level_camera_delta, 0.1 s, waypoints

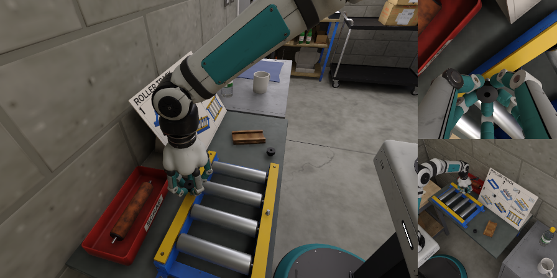R -70 431 347, 0 100 0, 93 0 -36, 24, tips 0 -20 146, 19 -6 146, 12 16 146, -12 16 146, -19 -6 146. Base. Camera 527, -3 63 77, 100 5 0

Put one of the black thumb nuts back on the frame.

R500512499500500500485t500513493i482504490m489487491r509485490l518506489 B500500500
